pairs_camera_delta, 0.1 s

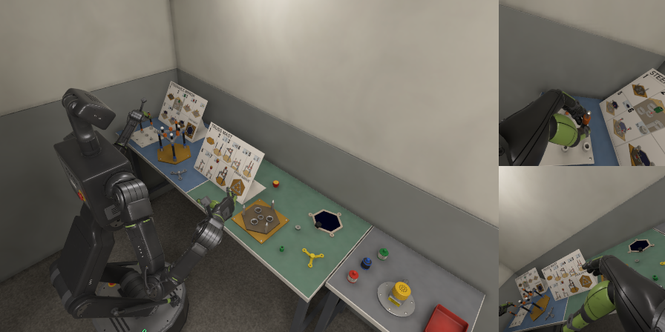R -128 109 1075, -49 -29 82, 86 -29 42, 96, tips 15 -12 123, 21 106 124, 4 106 125, -13 107 122, -28 104 102. L -639 -316 1874, 40 8 91, 84 36 -40, 6, tips 15 -36 125, 24 -57 125, 6 -58 125, -10 -41 58, -21 -41 52. Base. Camera 1141, 4 -78 -63

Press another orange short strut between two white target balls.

R: position x=+0 y=+0 z=+0 rotation rx=+0.1 ry=+0.0 rz=+0.0 thumb thumb_x=+0 thumb_y=+0 thumb_z=+0 index index_x=+0 index_y=+0 index_z=+0 ring ring_x=+0 ring_y=+0 ring_z=+0 | L: position x=+39 y=-6 z=-37 rotation rx=-0.1 ry=+2.3 rz=+1.9 grip=-6 thumb thumb_x=+1 thumb_y=-8 thumb_z=-2 index index_x=-1 index_y=+4 index_z=-2 middle middle_x=+0 middle_y=+3 middle_z=-1 ring ring_x=+0 ring_y=+0 ring_z=-1 little little_x=+1 little_y=+1 little_z=+1 | base forward=+0 left=+0 turn_left=+0.0
